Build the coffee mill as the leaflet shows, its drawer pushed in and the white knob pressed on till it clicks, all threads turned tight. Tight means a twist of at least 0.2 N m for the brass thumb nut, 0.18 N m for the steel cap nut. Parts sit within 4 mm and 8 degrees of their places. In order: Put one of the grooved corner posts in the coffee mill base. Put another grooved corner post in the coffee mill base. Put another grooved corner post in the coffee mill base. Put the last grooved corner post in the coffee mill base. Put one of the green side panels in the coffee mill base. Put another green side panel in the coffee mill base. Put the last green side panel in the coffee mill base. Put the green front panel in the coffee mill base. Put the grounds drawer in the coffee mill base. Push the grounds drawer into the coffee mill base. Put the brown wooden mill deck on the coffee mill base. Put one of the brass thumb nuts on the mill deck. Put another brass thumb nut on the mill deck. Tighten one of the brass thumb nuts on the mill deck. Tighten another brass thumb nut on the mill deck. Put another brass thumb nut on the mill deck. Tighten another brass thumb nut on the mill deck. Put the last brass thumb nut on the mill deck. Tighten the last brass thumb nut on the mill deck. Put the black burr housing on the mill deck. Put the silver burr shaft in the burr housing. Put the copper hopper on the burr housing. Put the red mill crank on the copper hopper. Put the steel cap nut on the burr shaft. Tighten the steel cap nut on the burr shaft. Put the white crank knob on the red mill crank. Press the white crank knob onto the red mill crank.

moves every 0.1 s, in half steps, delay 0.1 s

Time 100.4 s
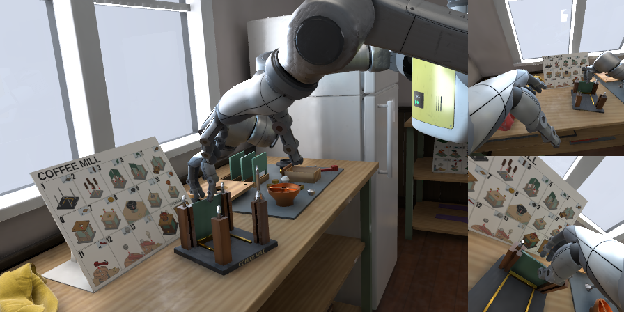C513 R476579508495600505429493571023t515531634i526570635m506570635r489543571e532506567 L507530400508586551594510468104t509510633i525388635m506387635r489387631e610516354

R518460599499494498500e512466596 Le490504503
R520484613499494498500e519478602
R519496617499494498500e527486607
R521504615500494500500e533490601
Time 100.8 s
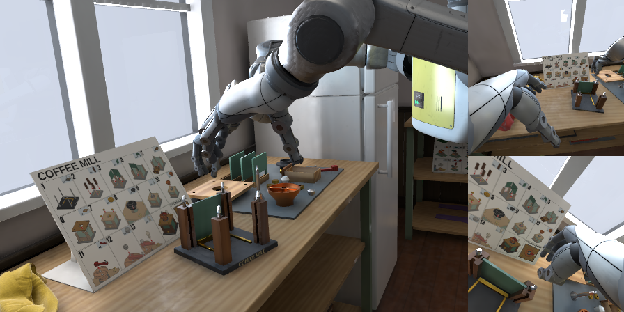C513 R479570530495600505426493567023t515531634i526570635m506570635r489543571e536498594 L507530401508586551594510468104t509510633i525388635m506387635r489387631e610516354

R521508615502494499500e539492599 Le492506502
R520506613501494498500e545494598
R521504615499494498500e550488592
R523510616499494498500
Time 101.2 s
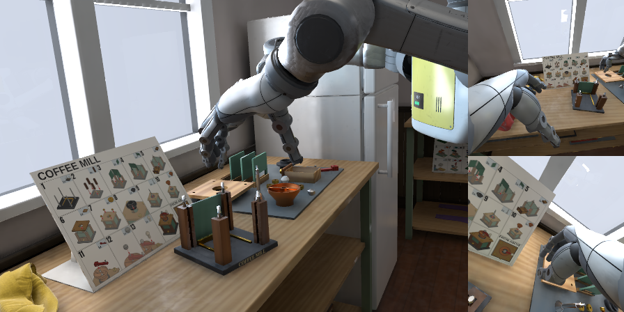C513 R482571551495600505423493564023t515531634i526570635m506570635r489543571e543496610 L507530400508586551594510468104t509510633i525388635m506387635r489387631e610516354

R518504613500494500500
R521508615500494500500
R521508615500494500500e570488576
R521508615500494500500e570486566
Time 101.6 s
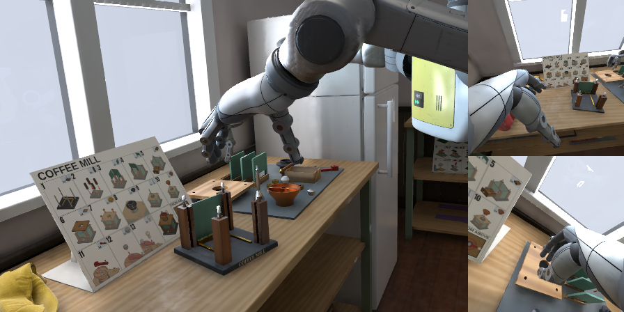C513 R487573576495600504420494560023t515531634i526570635m506570635r489543571e557495629 L507530400508586551594510468104t509510633i525388635m506387635r489387631e610516354

R520506613498494501500e572488561
R520506613498494501500e576488558
R521506615500494500500e574490551
R520506613500494500500e569488541
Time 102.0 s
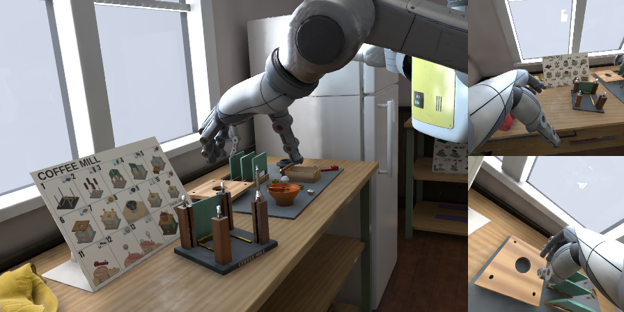C513 R491574600495600503418494556023t515531634i526570635m506570635r489543571e573492643 L507530400508586551594510468104t509510633i525388635m506387635r489387631e610516354

R520506613500494500500e565488534
R520506613500494500500e564488530
R520506613501494502500e559490526
R518508599501494502500
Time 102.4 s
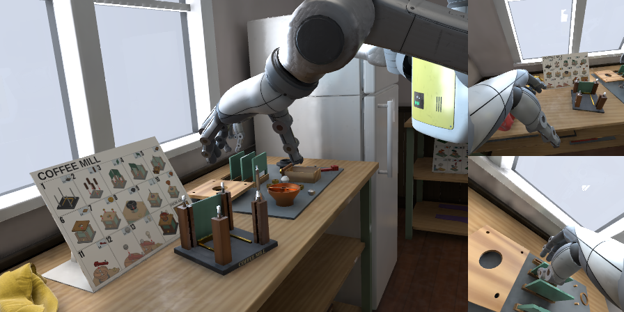C513 R495576624496600503415495552023t515531634i526570635m506570635r489543571e589489652 L507530401508586551594510468104t509510633i525388635m506387635r489387631e610517354

R515510577
R509510547498498501500
R505502519
R503498503
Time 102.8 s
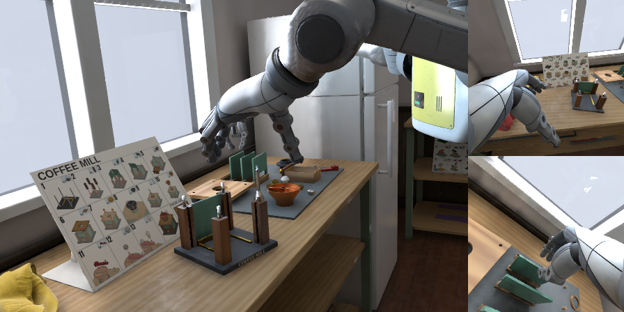C513 R497578641495600503413494549023t515531634i526570635m506570635r489543571e597488655 L507530401508586551594510468104t509510633i525388635m506387635r489387631e610516354

hold
hold
hold
hold
R501500496
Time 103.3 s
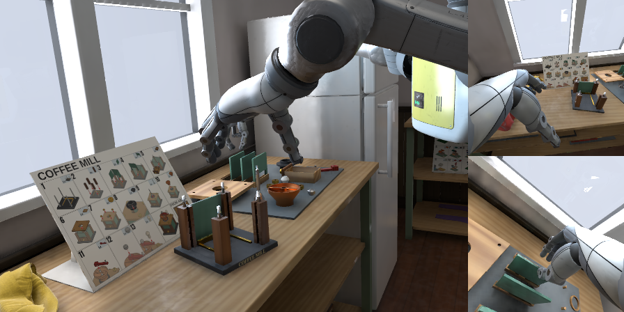C513 R498578642495600503413494549023t515531634i526570635m506570635r489543571e597488655 L507530401508586551594510468104t509510633i525388635m506387635r489387631e610516354

hold
hold
R502500499
R502508499
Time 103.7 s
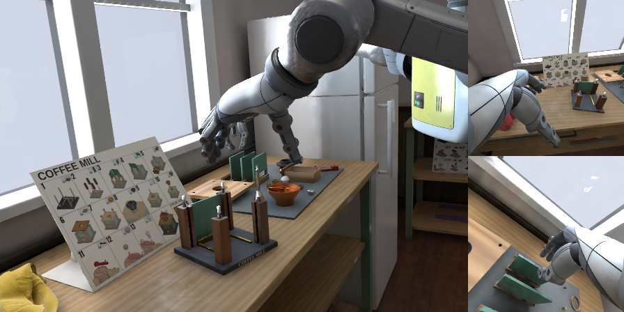C513 R497579641495600503413494549023t515531634i526570635m506570635r489543571e597488655 L507530401508586551594510468104t509510633i525388635m506387635r489387631e610516354

R502520499
R501532498502500499500
R501540498
R502536499
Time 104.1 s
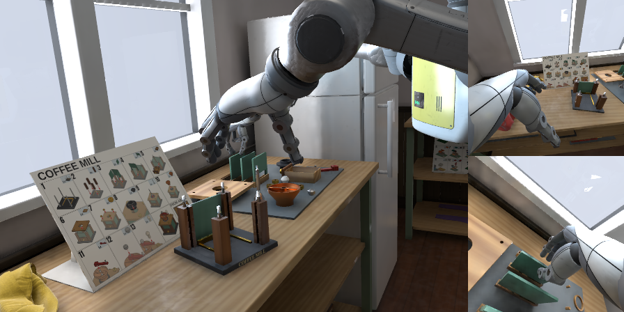C513 R497584641495600503413494549023t515531634i526570635m506570635r489543571e595490655 L507530401508586551594510468104t509510633i525388635m506387635r489387631e610516354

R504526499
R504512499
hold
hold
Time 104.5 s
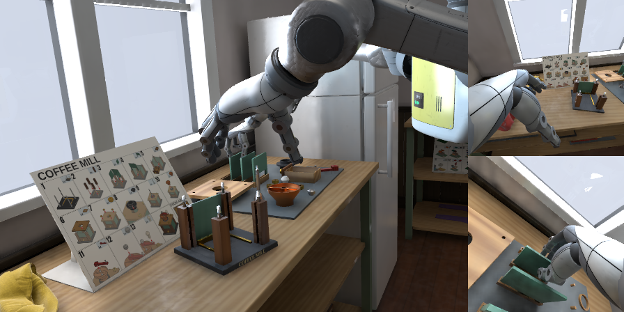C513 R498589641495600503413494549023t515531634i526570635m506570635r489543571e594494655 L507530401508586551594510468104t509510633i525388635m506387635r489387631e610516354

hold
R500498500t500502500i500497500m500497500
Rt500503500i500496500m500496500
Ri500496500m500496500
Rt500503500i500496500m500496500
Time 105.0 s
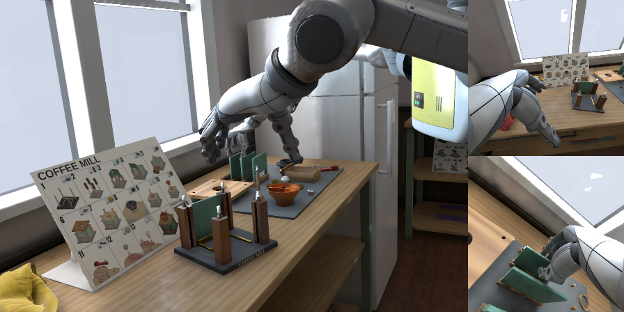C513 R497589641495600503413494549018t516533634i526567635m506567635r489543571e594494654 L507530401508586551594510468104t509510633i525388635m506387635r489387631e610516354

Ri500496500m500496500
Rt500502500i500495500m500496500
Rt500503500i500495500m500496500
Ri500495500m500496500
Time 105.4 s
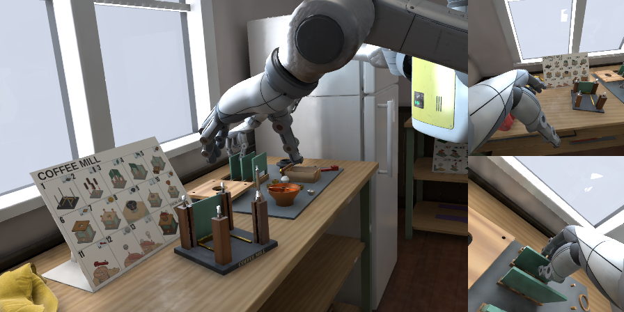C513 R497589641495600503413494549010t516536634i526562635m506562635r489543571e594494654 L507530401508586551594510468104t509510633i525388635m506387635r489387631e610516354

Rt500503501i500495500m500496500
Rt500503501i499495500m500496500
Rt500502500m500496500
Rt501510496i498496498m500497498r500500499
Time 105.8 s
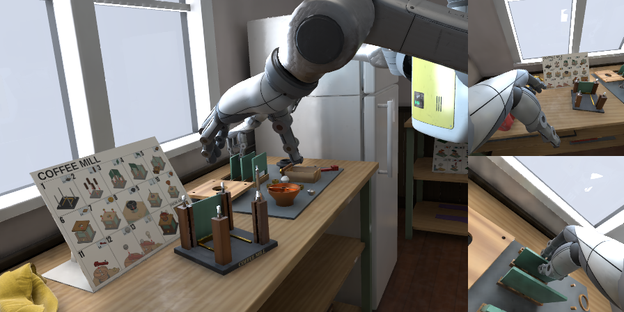C513 R497589641495600503413494549004t516538635i526557636m506558635r489543571e594494654 L507530401508586551594510468104t509510633i525388635m506387635r489387631e610516354

Rt502521491i498491495m500493495r500500497
Rt503528488i497487494m499489493
R502484499t502526489r500500497
R502460499t502525489m499488494r500500497
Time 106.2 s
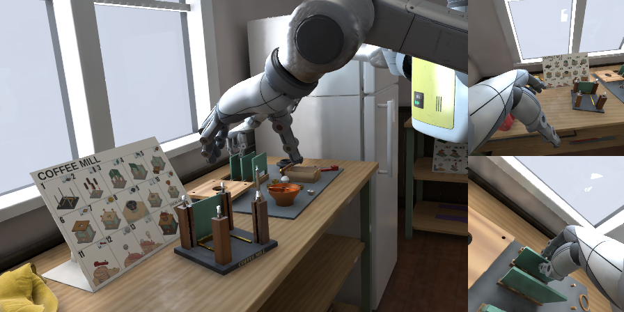C513 R497589641495600503413494549000t517540633i526557635m507557634r489544568e594494654 L507530401508586551594510468104t509510633i525388635m506387635r489387631e610516354

R502434491500498500500t502525489r500500497e510464499
R500412477500494500500t502525489r500500497
R496408454500488500500t502525489r500501497
R491422430500484500500t502525490r500501497
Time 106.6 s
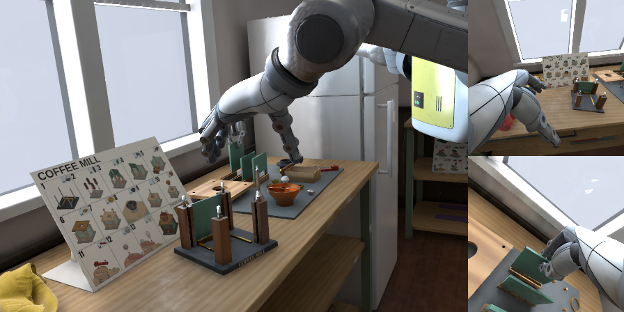C513 R497574637495600503412494547000t517541633i526557635m508557635r489544565e597487655 L507530401508586551594510468104t509510633i525388635m506387635r489387631e610516354

R489432414499480498500t502525490r500501497
R488438408499478498500t502525489r500501498
R489448406500478500500t502525489e469482484
R489464399500476500500t502525489r500502499
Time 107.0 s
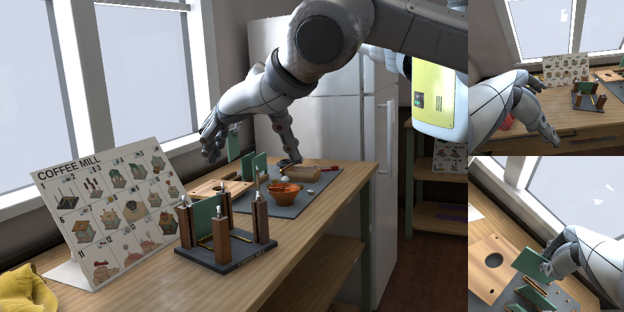C513 R494560619495600503406494533000t517541634i526557635m508557635r489545561e595482653 L507530401508586551594510468104t509510633i525388635m506387635r489387631e610516354

R488476393498474501500t502525489
R485482392498474501500t502525489
R485484392500474500500t502525489
R486484394500474500500t502525489e439498465
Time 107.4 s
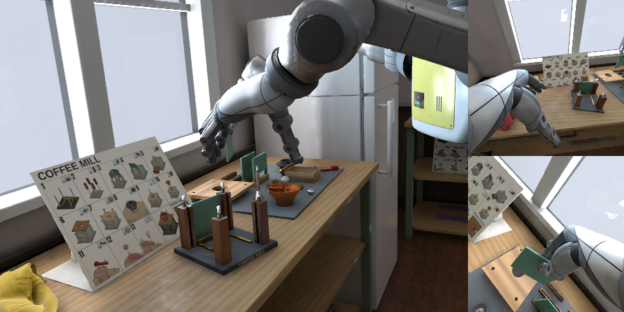C513 R491555596494600501401494515000t517541633i526557635m508557635r489547560e586481649 L507530401508586551594510468104t509510633i525388635m506387635r489387631e610516354

R488482393498476501500t502525489e440494462
R487482392498476501500t502525489e440498460
R488484394500474500500t502525489e438500455
R486484394500474500500t502525489e439496452
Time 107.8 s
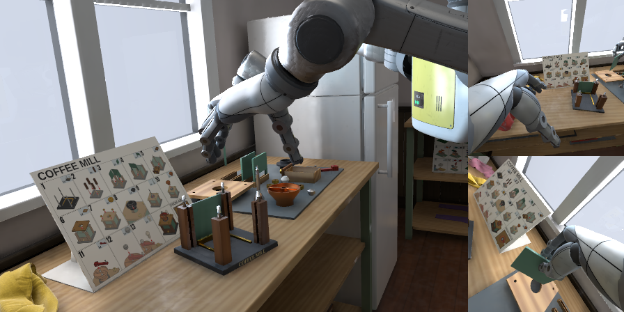C513 R488552572494600501400494496000t517541633i526557635m508557635r489547560e574481642 L507530400508586551594510468104t509510633i525388635m506387635r489387631e610516354

R486484394498474501500t502525489e440496448
R488484393498474501500t502525489
R488484393498474501500t502525489
R488482393498476501500t502525489
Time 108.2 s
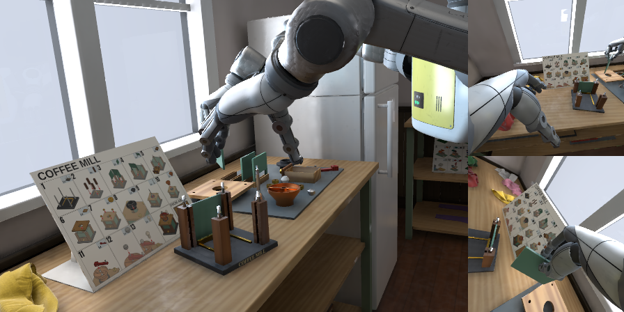C513 R484549549495600499403495477000t517541633i526557635m508557635r489547560e561480631 L507530400508586551594510468104t509510633i525388635m506387635r489387631e610516354

R488484393498474501500t502525489e446494430
R488490393500474500500t502525489e450492429
R486492394500474500500t502525489e451500424
R486494396499476502500t502525489e454504423
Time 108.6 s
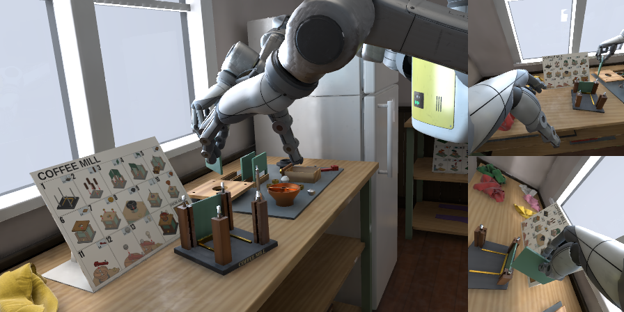C513 R481547525495600499409495458000t517541633i526557635m508557635r489547560e550478616 L507530400508586551594510468104t509510633i525388635m506387635r489387631e610516354

R488496393499474502500t502525489e458504420
R488496395498474501500t502525489e461506415
R488496393498476501500t502525489e463508410
R486496396499476502500t502525489e469506409
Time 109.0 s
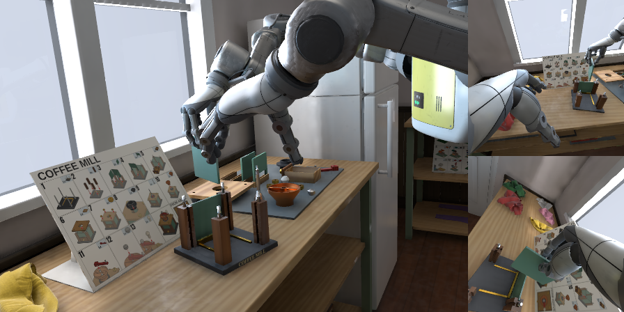C513 R478546502496600497419495442000t517541633i526557635m508557635r489547560e541478599 L507530400508586551594510468104t509510633i525388635m506387635r489387631e610516354

R489512412499478502500t502525489e474516420
R493536438498484501500t502525489m498487493
R497550468498492501500t502525489
R498546492t502525489
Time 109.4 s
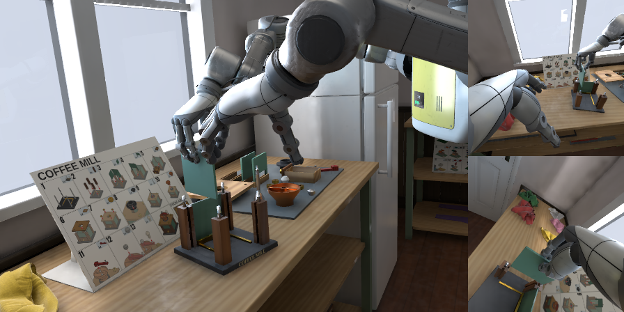C513 R475551484497600497428495431000t517541634i526557635m509557635r489547560e535481583 L507530400508586551594510468104t509510633i525388635m506387635r489387631e610516354

R501532504t502525489m496487493
Rt503525490
Rt503525490
Rt503525489
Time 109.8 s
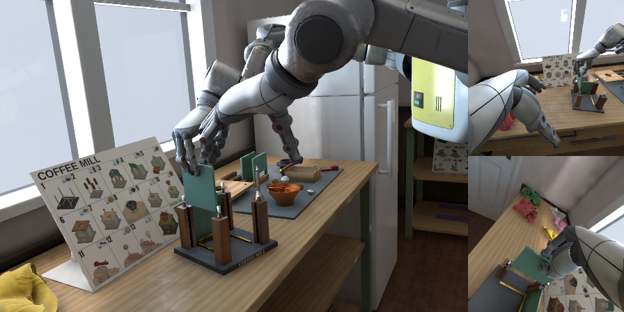C513 R475557484496600496428495431000t517541634i526557635m508557635r489547560e534487581 L507530401508586551594510468104t509510633i525388635m506387635r489387631e610516354

Rt503525489
Rt503525489
Rt503525489
R502498506t503525489
Rt503525489
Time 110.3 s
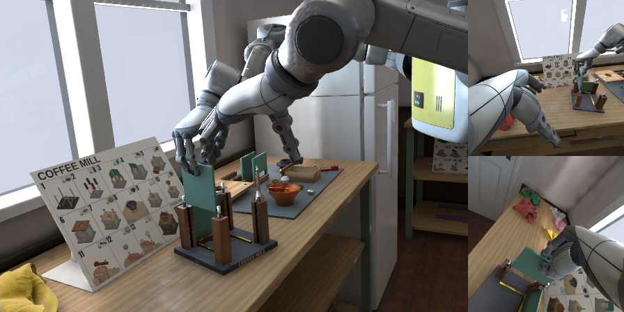C513 R475557484496600496428495431000t517541634i526557635m508557635r489547560e534487581 L507530400508586551594510468104t509510633i525388635m506387635r489387631e610516354

R503498505t503525489
Rt503525489
Rt503525489
Rt503525489
R502498499499500502500t503525489i497488495
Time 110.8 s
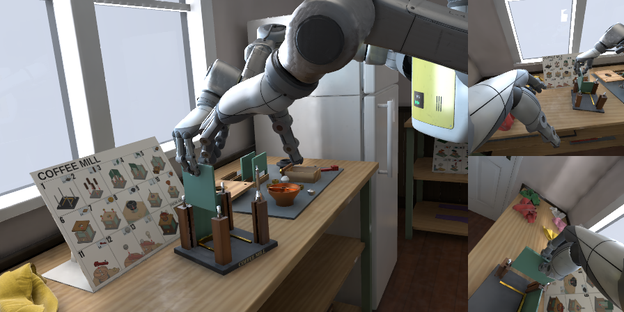C513 R475557484496600496428495431000t517541634i526557635m508557635r489547560e534487582 L507530400508586551594510468104t509510633i525388635m506387635r489387631e610516354

R502502499t503525489
R504506501t503525489
R502508501t503525489
Rt503525489
